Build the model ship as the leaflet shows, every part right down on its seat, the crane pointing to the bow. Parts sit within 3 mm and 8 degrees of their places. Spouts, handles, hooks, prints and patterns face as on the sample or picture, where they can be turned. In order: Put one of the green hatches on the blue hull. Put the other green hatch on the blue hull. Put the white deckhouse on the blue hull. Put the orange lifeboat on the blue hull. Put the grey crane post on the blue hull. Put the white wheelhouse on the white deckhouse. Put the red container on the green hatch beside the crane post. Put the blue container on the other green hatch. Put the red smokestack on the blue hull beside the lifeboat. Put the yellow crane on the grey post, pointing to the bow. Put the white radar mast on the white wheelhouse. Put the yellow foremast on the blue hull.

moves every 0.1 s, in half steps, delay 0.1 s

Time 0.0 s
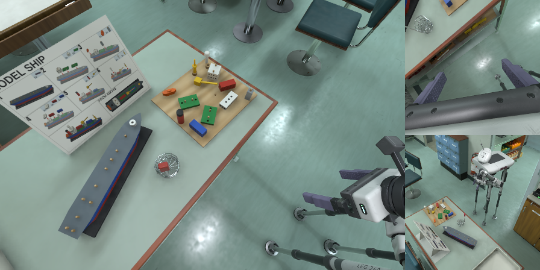C565 R573615270473591530589511544110e606620187

hold
R500496500
R500484500e500484500
R500468500e500468500
R500454500e500454500
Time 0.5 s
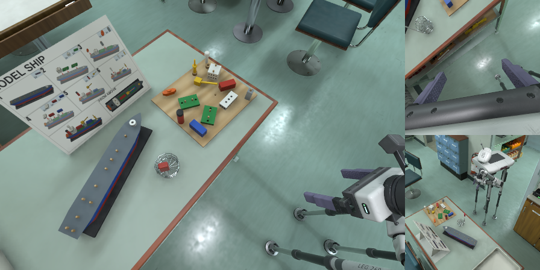C565 R573612270473592530589511544110e606617187

R500446500e500448502
R500446500e500450502
R500458500e500460500
R500464500e500464500
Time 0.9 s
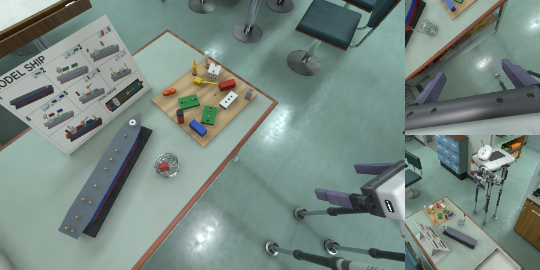C565 R573601270474592530589511544110e606607187

R500466500e500464500
R500464500e500464500
R500464500e500464500
R500466500e500464500
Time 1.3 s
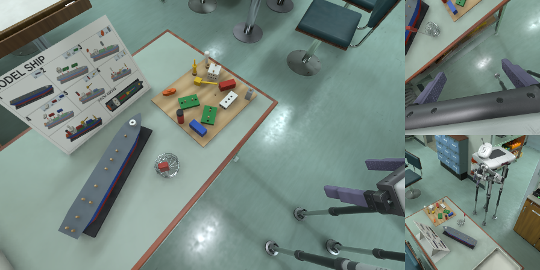C565 R573594270473592530589511544110e606599187

R500474500e500470496
hold
hold
hold
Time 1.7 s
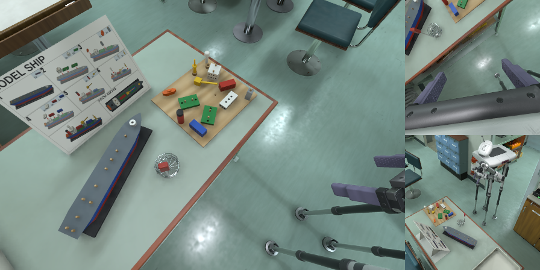C565 R573591270473592530589511544110e606596187

hold
hold
B501500501
B507499509
B518496523
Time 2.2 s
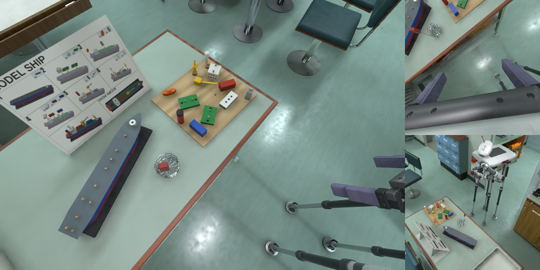C565 R572590270473591530589511545110e605595187

B530494538
B540493551
B548492561
B554491568
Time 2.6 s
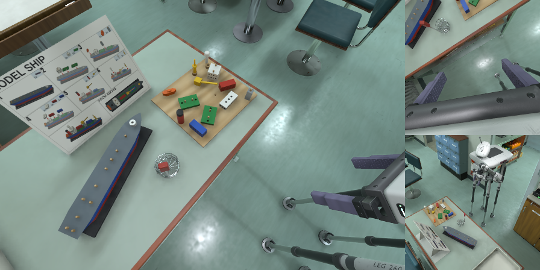C565 R558590267469591526581511557110e602595189

B556491571
B555492570
B551492565
B544493557
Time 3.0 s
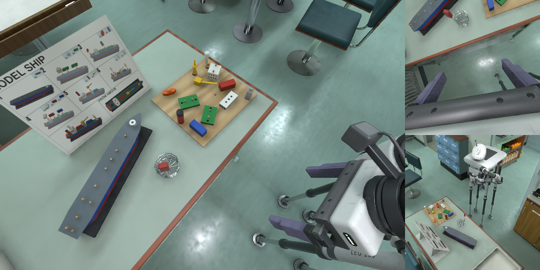C565 R537590259465592519568511572110e596595192

B535494546
B525496532
B513498516
hold
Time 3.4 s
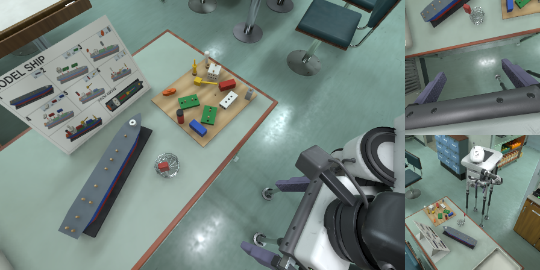C565 R527591254463592516561511579110e593595193

hold
hold
hold
hold
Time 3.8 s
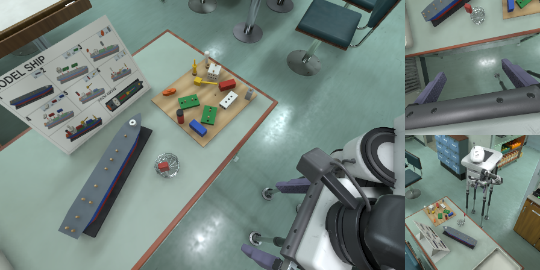C565 R528590253463592516561511579110e594595192

hold
R500500502
R496508512502498500500e514490502
R492520528502494502466e514486504
R488534552504488504500
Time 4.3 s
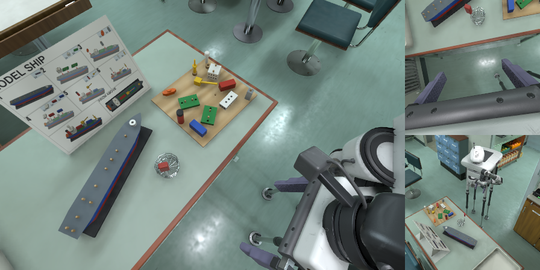C565 R527591254463591516560511579110e594595193

R482548572506484506500e474496502
R476556584506484508500e462492504
R470558586506482508500e452482510
R458558584508482508500e440478516
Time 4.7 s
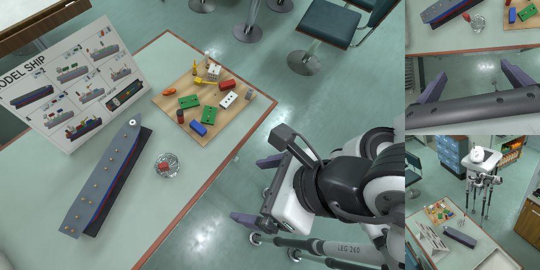C565 R523602270457589514550510586091e588591194

R446554582508482508500e432468522
R438552580506484508500
R438548582504486508500e412464540
R448548586504486508500e380494549
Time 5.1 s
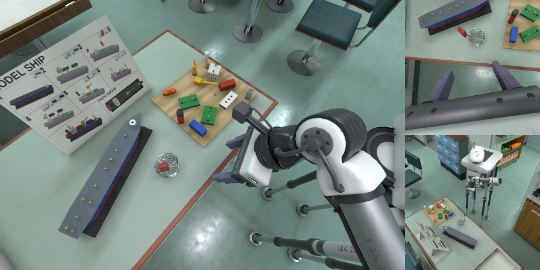C565 R511614287451586512538508592076e572583201

R458548592506484508500e370506557
R470552596506482508500e366514569
R482552598504482510500e366522583
R490554598504482510500e380514595
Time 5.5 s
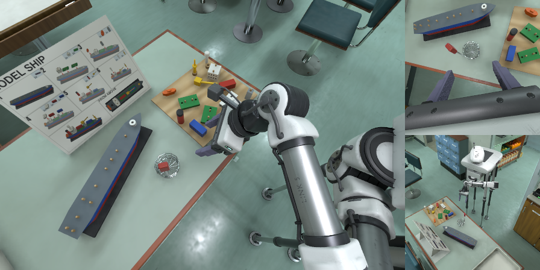C565 R504624306446584509527507596076e544586215

R494558596504482510500e393514605
R500560592504480512500e407506614
R506564590504480512500e421498622
R512568584504478512500
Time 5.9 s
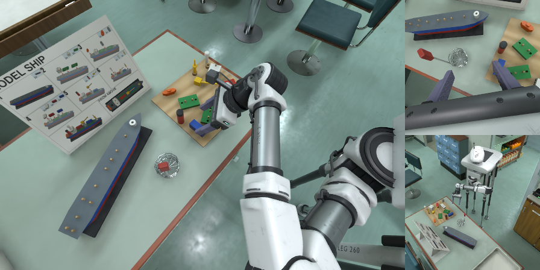C565 R503637326439579503512506599076e524587238

R514574578506476512500
R502570578504476514500
R490566584504478512500
R482562588502480510500e475522632
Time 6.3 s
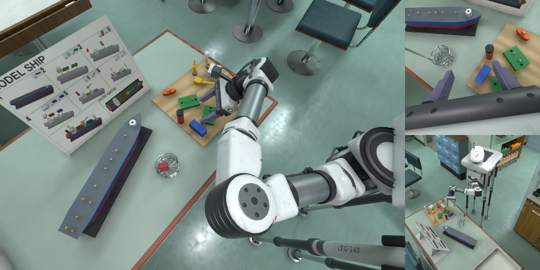C565 R504650341433574495497504600076e515588260

R480562588502480510500e485526626
R478560586502480510500
R478562584502482510500
R478562580500484510500e511538610
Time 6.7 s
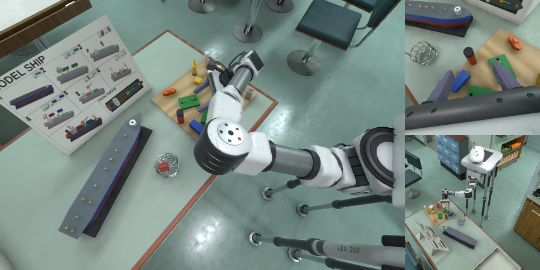C565 R499665361429569484480502598076e511597294

R478558570500484508500e520522602
R482544550502488506500
R486532528502494504500
R492518512
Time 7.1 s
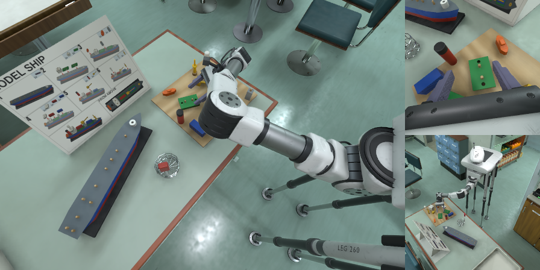C565 R495676374427564477470500595076e514602310

hold
hold
R500500500
R500502500500500498500
R502508504
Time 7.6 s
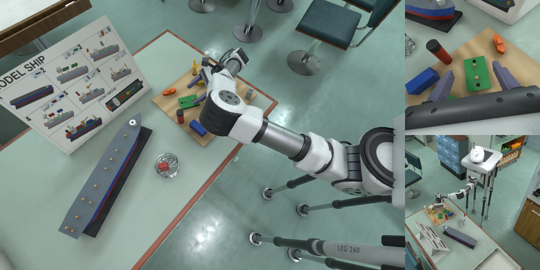C565 R494677375427564477469500595076e514603310

R502514506500502496500
R496524504
R488530498
R482540494
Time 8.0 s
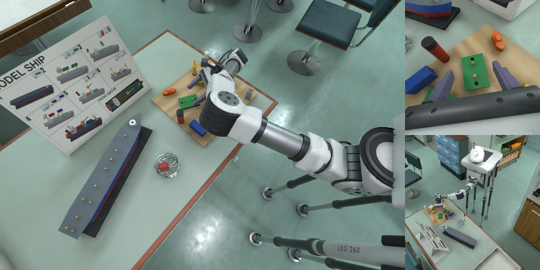C565 R494681376428566477470500595076e513606310

R478544492
R482532494
R490516496500500500468
R498506498
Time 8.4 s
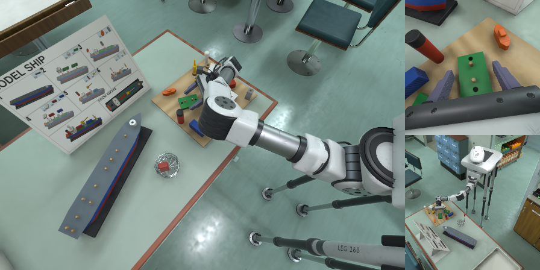C565 R490689375428566477470500595076e513609310

R500504500
hold
hold
hold
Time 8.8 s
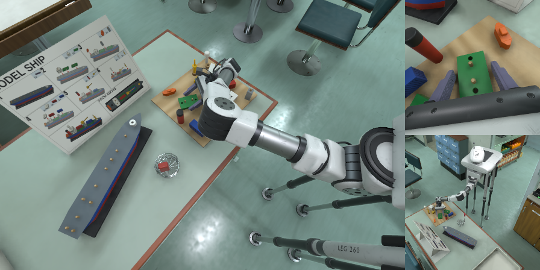C565 R490689375428566477470500595057e513610310

hold
hold
hold
R500484500
R498466500
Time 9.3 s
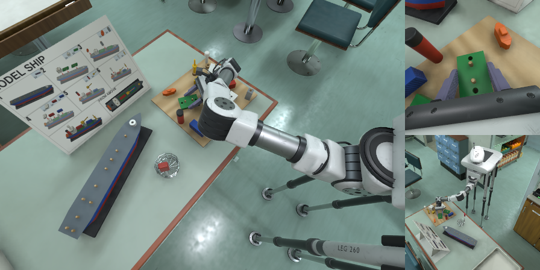C565 R490688375428566477470500595055e513609310

R494442494500498498500
R488422486500494498500
R474410474500488500500
R460412462500482500500
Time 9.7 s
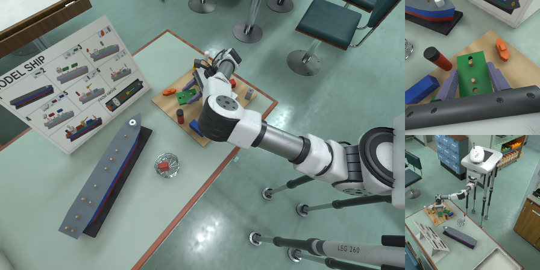C565 R487673372430566474466500594055e512601305

R444430446500476500500
R432448434500470500500
R426470428498468500500
R424484426498466502500
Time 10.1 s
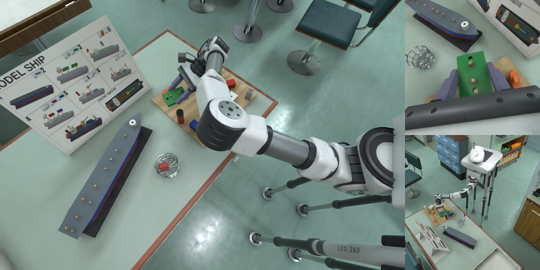C565 R476662361435566463451501587055e512596298

R422496424498466502500
R422502424500466502500
R422504424500468500500
R424504424500468500500
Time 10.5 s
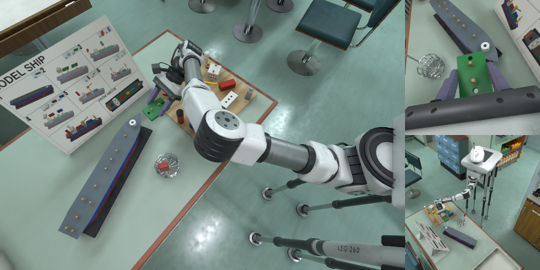C565 R457662343448566446429501570055e510598291

R424504426500466502500
R424504426500466502500
R424506426498468502500
R428508430498468500500
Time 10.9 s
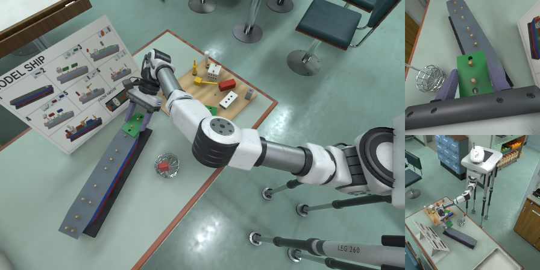C565 R443663329461566435415501553055e509601291

R440512442500474500500
R456516456500480502500
R476518478
R492518496
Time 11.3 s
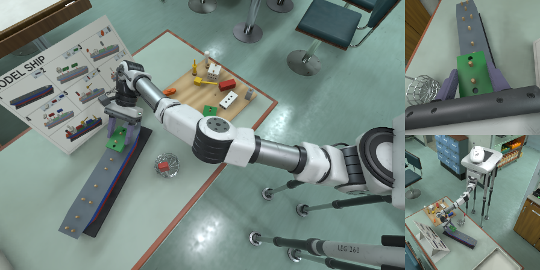C565 R431666317473565429407501536055e509610296

R498512502500500500500
R500504500
R500500500
hold
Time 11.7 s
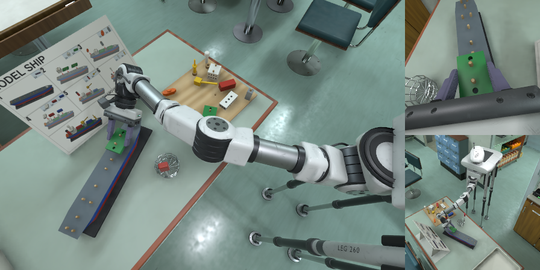C565 R431668317473565429407501536055e509611296

hold
R500504502
R498508502
R498510502
R498510502
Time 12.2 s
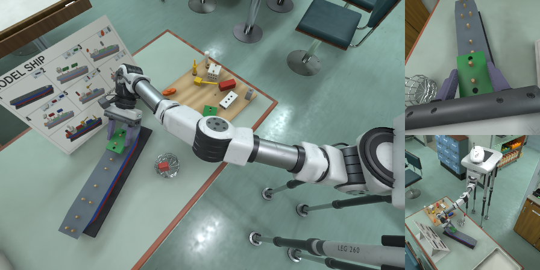C565 R431669318473565429407501536055e509612297

R498510502
R498510502
R498510502
R500510500
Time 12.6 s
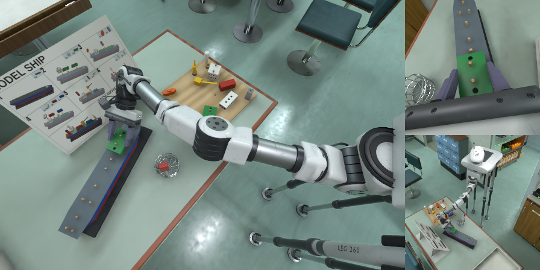C565 R430671318473565429407501536055e509614298

R500510500
R500510500
R500510500
R500512500
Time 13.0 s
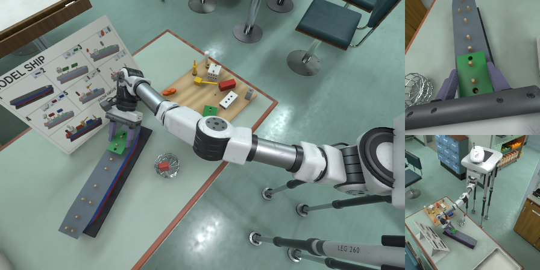C565 R430673318473565429407501536055e509615299

R500514500
R500516500
R500516498
R500516498
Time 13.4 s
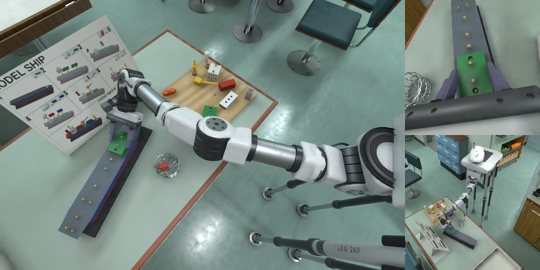C565 R430675318473566429407501536055e509616299

R500516498
R500520498
hold
R500522496
